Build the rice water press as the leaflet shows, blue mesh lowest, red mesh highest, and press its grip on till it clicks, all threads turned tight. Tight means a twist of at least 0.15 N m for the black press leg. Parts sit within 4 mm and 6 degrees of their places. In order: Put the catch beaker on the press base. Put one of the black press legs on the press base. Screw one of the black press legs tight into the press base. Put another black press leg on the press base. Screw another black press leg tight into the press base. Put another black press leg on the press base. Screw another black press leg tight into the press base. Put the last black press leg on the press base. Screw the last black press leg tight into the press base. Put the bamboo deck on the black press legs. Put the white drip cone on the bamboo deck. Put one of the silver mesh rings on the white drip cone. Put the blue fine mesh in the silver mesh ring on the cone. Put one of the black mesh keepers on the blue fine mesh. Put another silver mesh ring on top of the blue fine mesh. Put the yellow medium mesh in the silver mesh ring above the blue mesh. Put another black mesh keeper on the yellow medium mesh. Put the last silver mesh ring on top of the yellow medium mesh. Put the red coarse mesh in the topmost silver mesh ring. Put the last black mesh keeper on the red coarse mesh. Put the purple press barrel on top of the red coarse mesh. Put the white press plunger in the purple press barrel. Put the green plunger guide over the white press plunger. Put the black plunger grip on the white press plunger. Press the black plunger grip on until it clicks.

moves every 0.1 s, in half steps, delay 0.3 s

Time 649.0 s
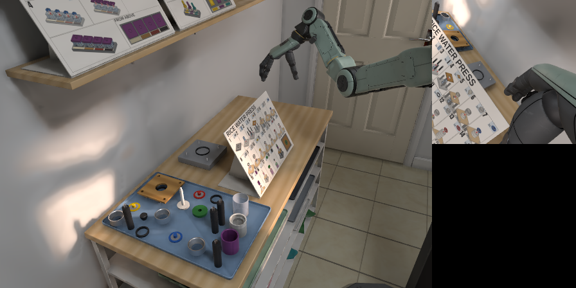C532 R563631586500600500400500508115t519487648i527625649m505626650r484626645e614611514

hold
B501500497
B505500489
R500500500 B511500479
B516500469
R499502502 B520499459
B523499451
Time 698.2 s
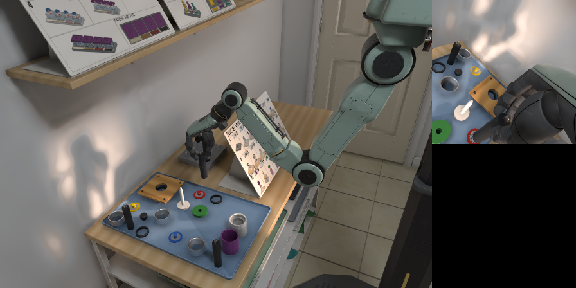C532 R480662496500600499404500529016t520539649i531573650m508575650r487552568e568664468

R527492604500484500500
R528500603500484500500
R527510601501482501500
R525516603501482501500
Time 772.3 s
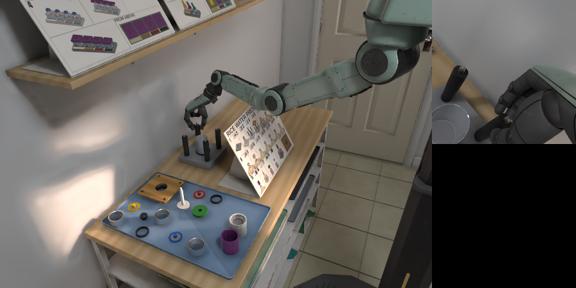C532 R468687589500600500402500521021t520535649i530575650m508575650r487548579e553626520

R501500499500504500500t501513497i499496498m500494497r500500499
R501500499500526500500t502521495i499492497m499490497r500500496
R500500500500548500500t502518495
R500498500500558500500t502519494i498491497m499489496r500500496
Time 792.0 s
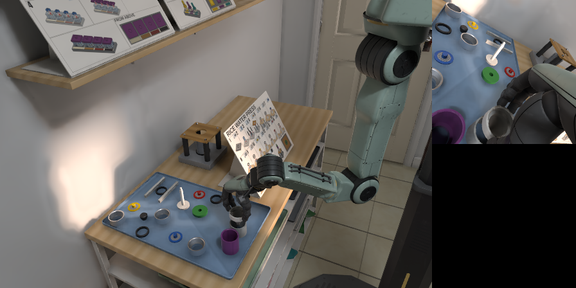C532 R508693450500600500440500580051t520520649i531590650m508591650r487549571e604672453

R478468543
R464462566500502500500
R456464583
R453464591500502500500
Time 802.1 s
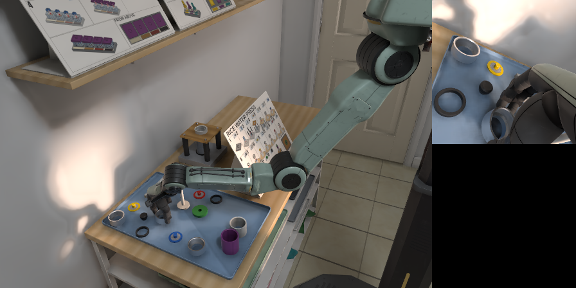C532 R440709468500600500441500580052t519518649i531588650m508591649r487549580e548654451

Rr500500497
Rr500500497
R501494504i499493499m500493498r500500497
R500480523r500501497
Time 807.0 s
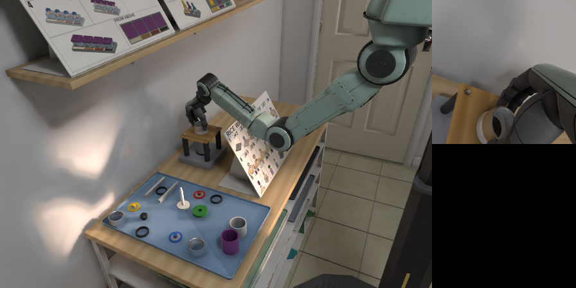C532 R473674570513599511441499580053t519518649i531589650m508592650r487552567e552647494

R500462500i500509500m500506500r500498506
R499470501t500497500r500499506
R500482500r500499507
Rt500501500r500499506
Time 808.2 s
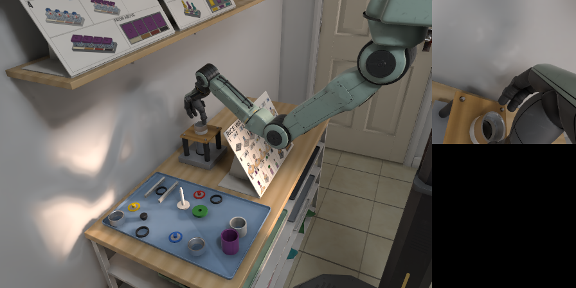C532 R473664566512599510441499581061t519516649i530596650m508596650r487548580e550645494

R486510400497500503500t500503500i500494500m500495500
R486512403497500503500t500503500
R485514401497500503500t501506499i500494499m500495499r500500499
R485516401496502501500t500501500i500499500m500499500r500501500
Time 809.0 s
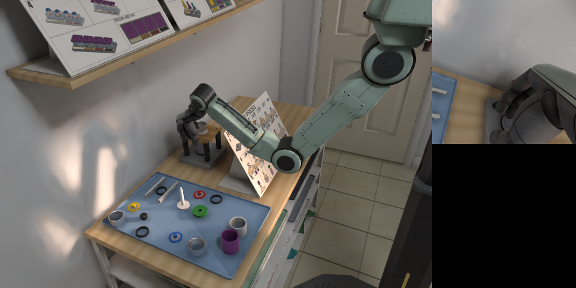C532 R467668524508599508441498581030t520532649i531581650m508581649r487549580e553655473

R483526405496500501500
R483532405496500501500
R483534405496500504500
R485534407496500504500
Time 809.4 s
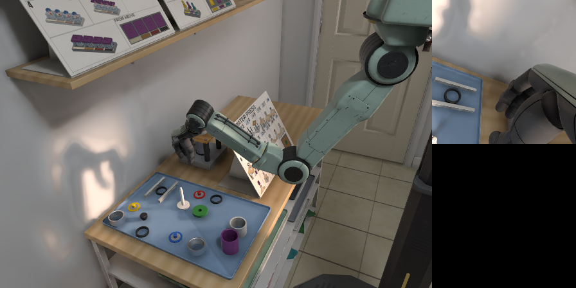C532 R463673502505600507442498581032t520530648i531582650m508582650r487548580e555658464

R486538408
R486542411496498501500
R485544413494498503500
R485546413
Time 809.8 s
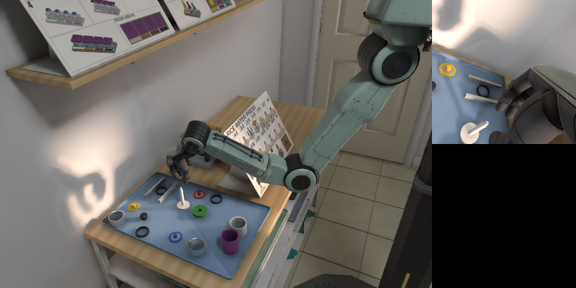C532 R460681481503600504442498581032t520530648i531582650m508582650r487548580e557660455

R486550414497498503500
R486554420
R488554429496498501500
R491548449
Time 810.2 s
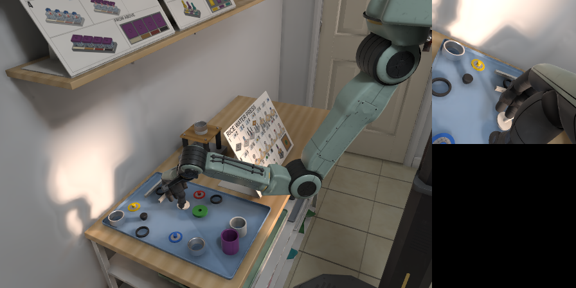C532 R456691461501600502441499581032t520530648i531582650m508582650r487548580e558661448

R495540470
R498522487499500501500
hold
hold
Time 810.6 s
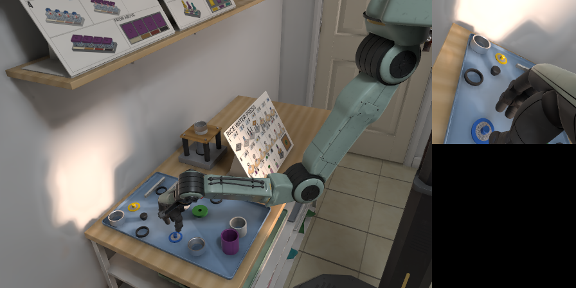C532 R454702447501600500440500580032t520530648i531582650m508582650r487548580e558660443

hold
hold
R500520500t500503500i500495500m500497500
R501540501t500504500i500494500m500495500
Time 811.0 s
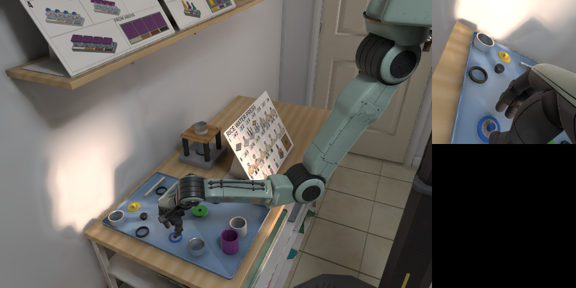C532 R454704446500600500440500580032t520530648i531582650m508582650r487548580e559660443

R501542501t500504500i500494499m500495500
R499530501t500504500i500494499m500495500
R500514500t500503500i500494500m500495500
Rt500503500i500496500m500495500
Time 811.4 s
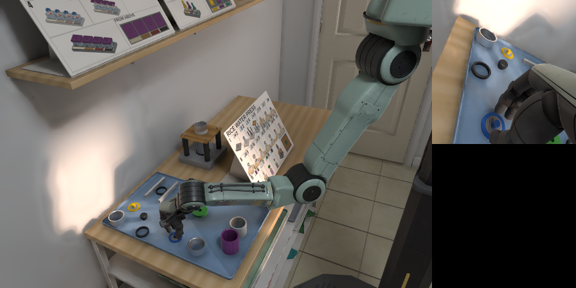C532 R454710447500600500440500580025t520533648i531577650m508578650r487548580e559661443

Rt499503500i500496500m500495500
Rt499504500i500495500m500495500
R500502500t500504500m500495500
Rt500499500i500495500m500495500
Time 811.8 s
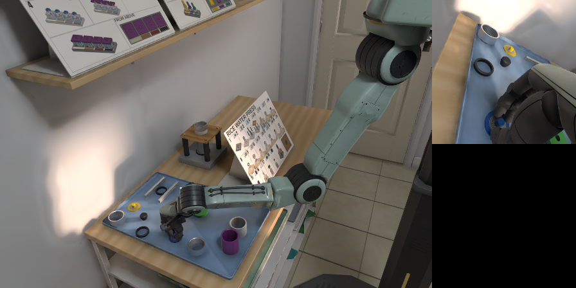C532 R454712447500600500440500580016t520537648i531571650m508572650r487548580e559661443

Rt500501500i500499500m500499500
Rt500504499i499498499m500498499r500501499
Rt501507498i499498498m500498498r500500496
Ri499498499
Rt500505499i500497499m499497499r500500496
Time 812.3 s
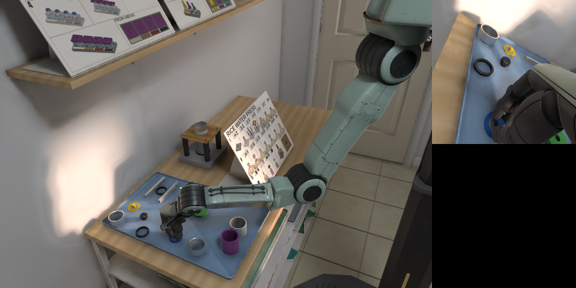C532 R454712447500600500440500580009t519539649i531566650m508567650r487548580e559661443

Rr500500497
Rr500500497
Rm500498499r500500497
R500494500
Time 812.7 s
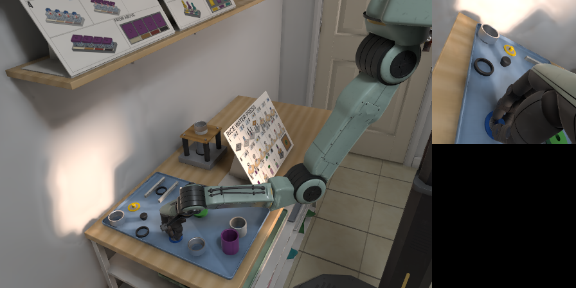C532 R454712447500600500440500580005t520542648i530566649m508567649r487548576e560661443

R500488500i499497499r500501497
R499480501
R500478500
R500486500r500502499
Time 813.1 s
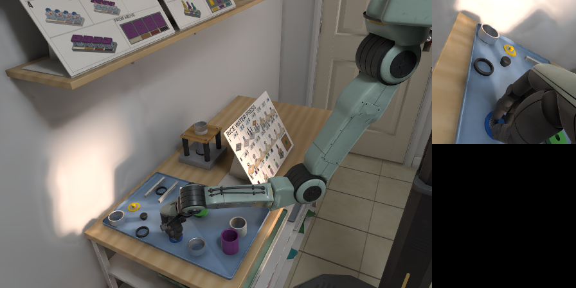C532 R454712446500600500440500580005t520542648i531566649m508566649r487548572e560661443

hold
hold
hold
R506478517
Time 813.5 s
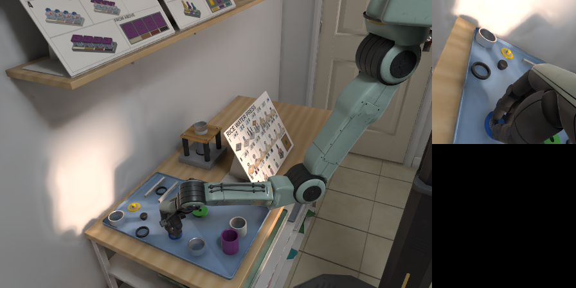C532 R454708446500600500440500580005t519542648i531565649m508566649r487550570e559661443

R515456537
R523446556
R528442572
R525442580
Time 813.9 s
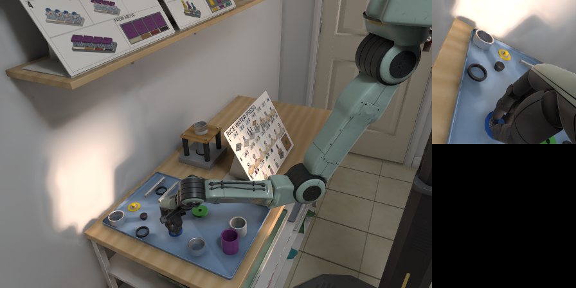C532 R455705449500600500440500580005t519542648i531565649m508566649r487551569e560661444

R524446585
R522448586
R521448587
R518450590
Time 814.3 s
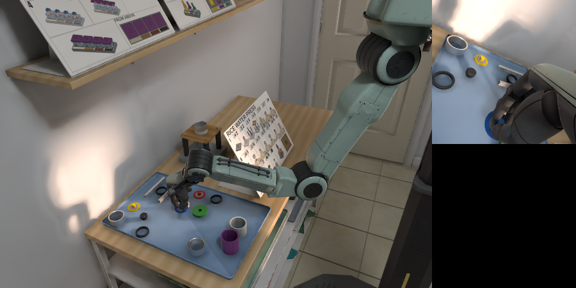C532 R460692465500600500440500580005t519542648i531565649m508566649r487551569e563663449

R514454592
R513456593
R513458593
R508462595
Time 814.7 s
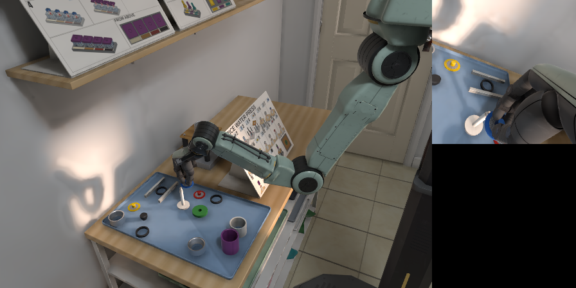C532 R465681485500600500440500580005t519542648i531565649m508566649r487551569e563663456

R507464596
R508468597
R507470599
R506474600
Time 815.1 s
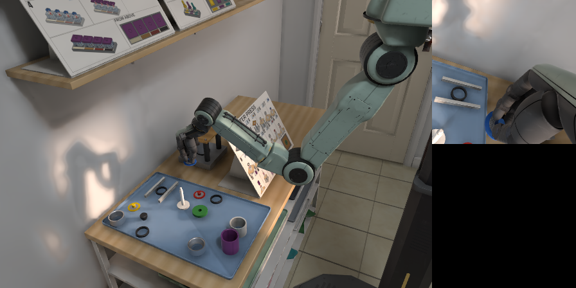C532 R467672506500600499440501580005t519542648i531565649m508566649r487551569e559661465

R508478600
R510482602
R510484602
R510488602
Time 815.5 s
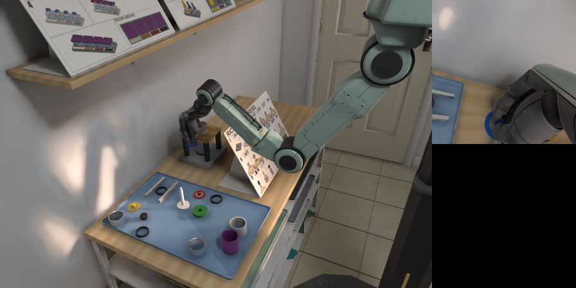C532 R468666528500600499440501580005t519542648i531565649m508566649r487551569e555656475

R511492600
R513496599
R515502593
R514508572
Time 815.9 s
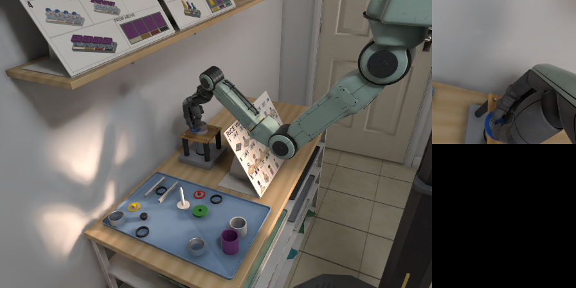C532 R470663551501600499440501580005t519542648i531565649m508566649r487551569e553651487

R509514548
R503510523
hold
hold
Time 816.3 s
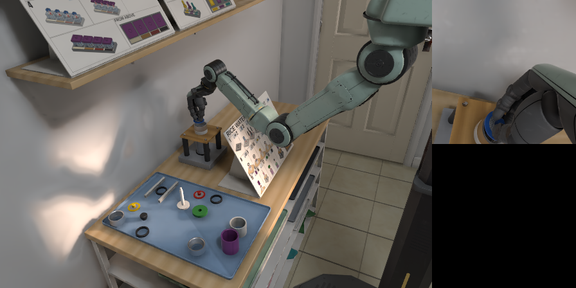C532 R473664569501600499440501580005t519542648i531565649m508566649r487551569e553645498

hold
R503512497
R504522496
R504522496
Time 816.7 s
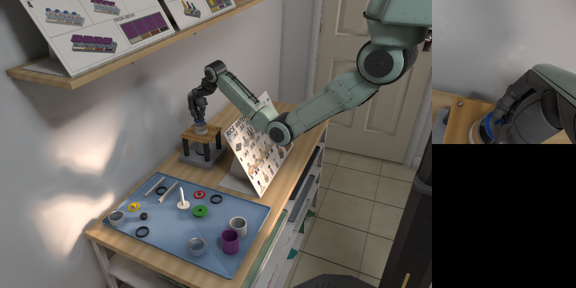C532 R473665571500600500440500580005t519542648i531565649m508566649r487551569e553645499

R501518499
R500516500
R500512500
R501512499
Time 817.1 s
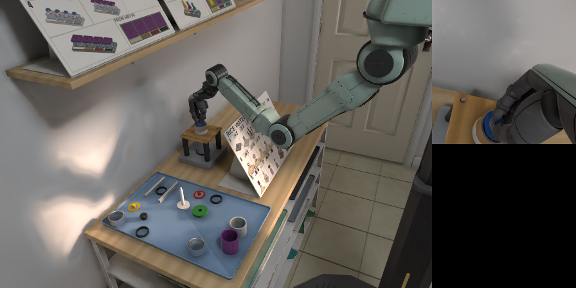C532 R474669570500600500440500580005t519542648i531565649m508566649r487551569e555647498

R501510499
R500506500
hold
hold
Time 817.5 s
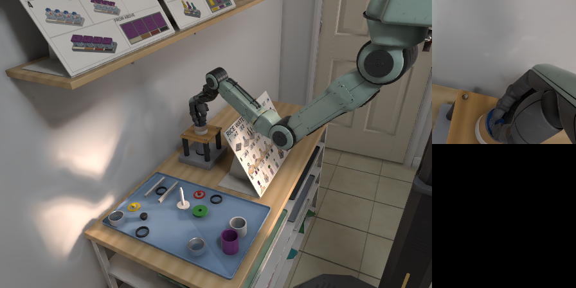C532 R474672570500600500440500580005t519542648i531565649m508566649r487551569e555648497

R500500500t500503500i500498500m500499500
R500498500t501500500i500500501m500501500
R500496500t500499500i500501500
R500494500
R500492500t500499500i500501499m500501500
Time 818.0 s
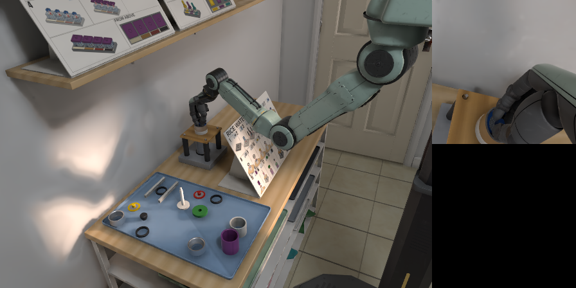C532 R474672570500600500440500580005t519542648i531565650m508566649r487551569e556648497

R500486500t500498500i500502500m500502500
R500466500i500502500
R500448500
R500448500t500501500i500503500m500503500r500498505
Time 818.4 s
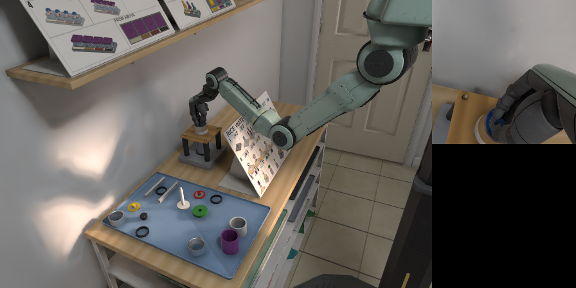C532 R474671570500600500440500580007t519540648i531567650m508567649r487551569e555648497

R500458500i500503500r500499506
R499474501499500499500r500499507
Ri500502500r500499506
R500500500
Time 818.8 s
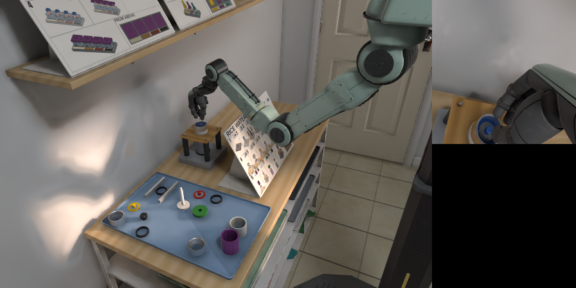C532 R474662570500600500440500580011t519539648i531569650m508570649r487550570e553645499

hold
hold
Rt500494502i500508503m500497498
Rt499479503i498525504m499485483
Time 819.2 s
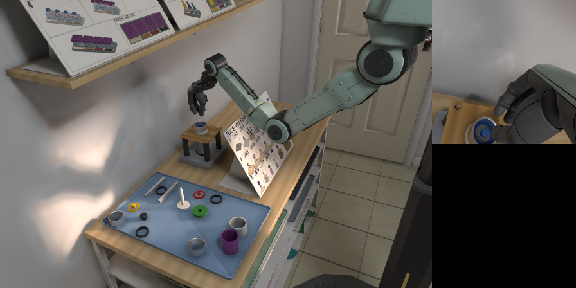C532 R474659570501600499440501580013t519540648i531572650m508572649r487549579e552643500

Rt500461502i494540502m499479461
Rt501458498i490542496m500487452r500500501
Rt501467495i491528494m501498461
Rm501502479
Rt500492498
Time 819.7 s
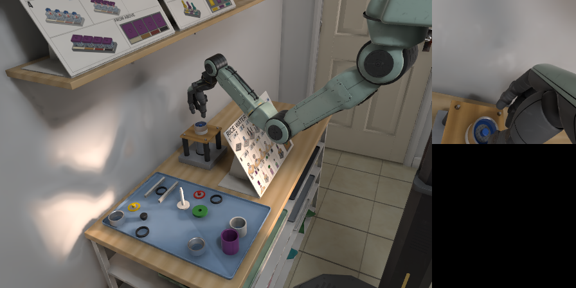C532 R474659570501600499440501580038t519520652i529597654m507556630r487548579e552643500

hold
hold
hold
hold
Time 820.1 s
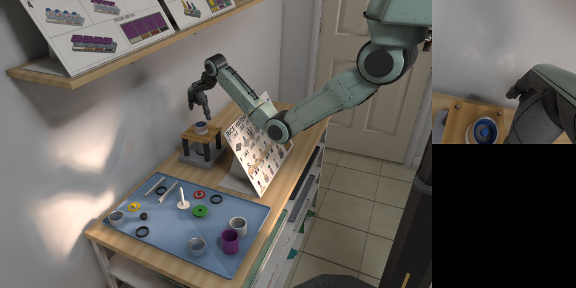C532 R474659570501600499440501580080t520487647i520621650m508553590r487548580e552643500

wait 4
R500510472500502500500t500508501i499497500
R501520439500506500500t500511501i499494500
R497530414501508501500t500513501i500492500
R493536401501508501500t500511500i500495498
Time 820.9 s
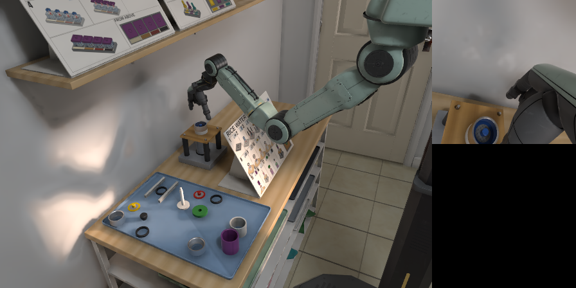C532 R474659570501600500441501581081t520487647i520621650m508553590r487548580e552643500

R493544398500508500500t500511500i500497498
R493548401499508499500t500510499i500496499
R492550403499508499500t500510494i500493500
R493552404500506500500t501511487i500490496
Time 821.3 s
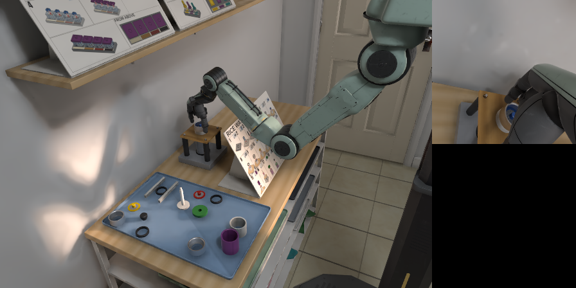C532 R473666550499600500445499584059t520503649i520609650m508553590r487548580e555652488

R499556407t501510484i500490490
R506560408499502499500t501505489i501490485
R514564414499500499500t501502494i501496492
R524568418499496499500t500501498i501497492
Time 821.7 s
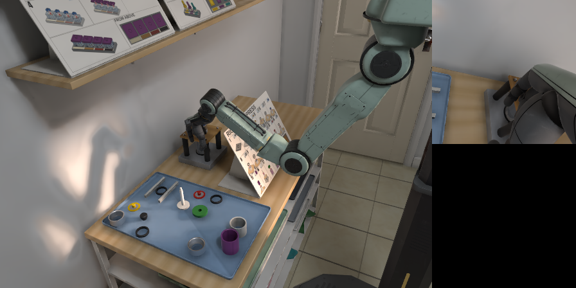C532 R472677529499600501450499587040t521517640i520600648m508553590r487548580e560659475

R534568422497492500500
R543568427499490501500
R549568433500490500500
R550564440499488499500
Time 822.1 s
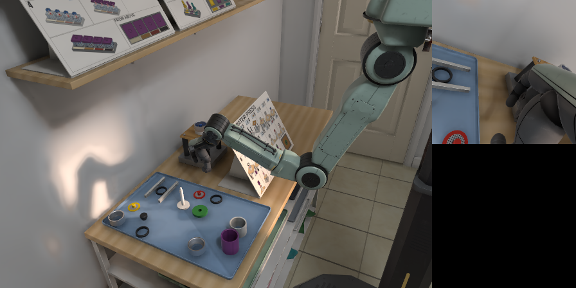C532 R476692510500600500449500586032t522521631i521592634m508553590r487548580e570665464

R540554456497490500500
R528542471497494500500
R514524486
hold
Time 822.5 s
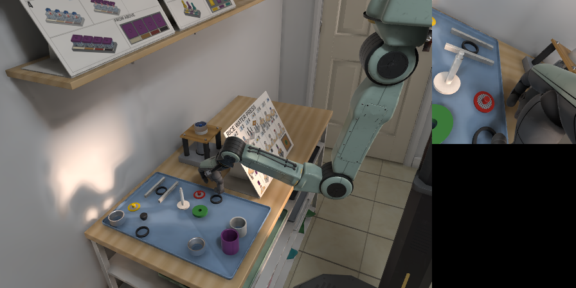C532 R487706495500600500442500581031t521522631i521591632m508553590r487548580e588671457

R500500500500500500500
hold
R500502500
R500514503
R500526503
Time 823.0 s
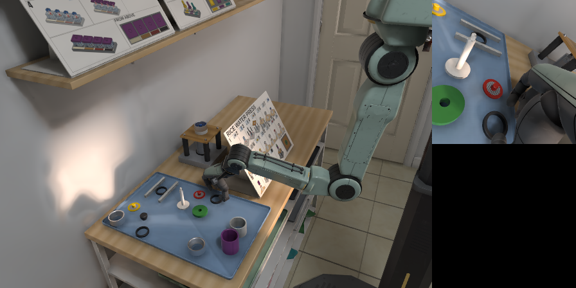C532 R489710493500600500440500580031t521522631i521591632m508553590r487548580e594672455

R501530501
R500524500
R500514500
R500504500
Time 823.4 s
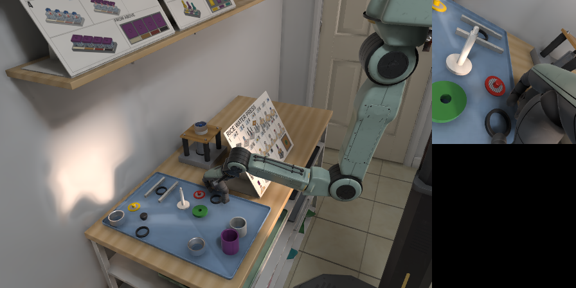C532 R489714493500600500440500580031t521522631i521591632m508553590r487548580e594672455

hold
hold
Rt501501498i501498498
Rt501504498i501495498
Rt501504498i501495499
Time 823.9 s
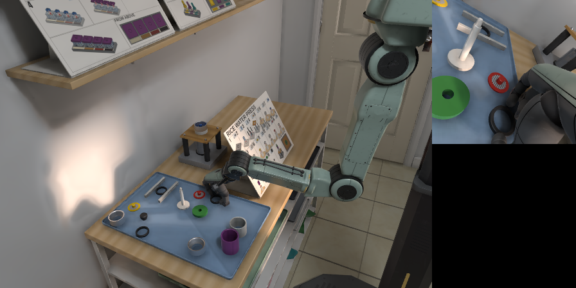C532 R490717493500600500440500580031t521522631i521591632m508553590r487548580e595672455

Rt500504499i500495500
Rt500502500i500495500
Rt501500500i500499500
Rt500503499i500497499m500500498r500500498
Rt500504499m500499496r500500496
